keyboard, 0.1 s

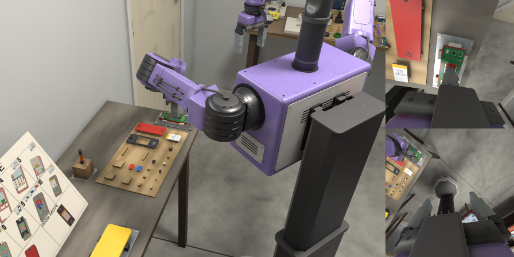R 215 604 1276, 0 100 0, 82 0 57, 94. L -48 926 1305, 0 100 0, 26 -1 96, 0. Base. Camera 962, 2 61 80, 100 -3 0

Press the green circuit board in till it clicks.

L> f2
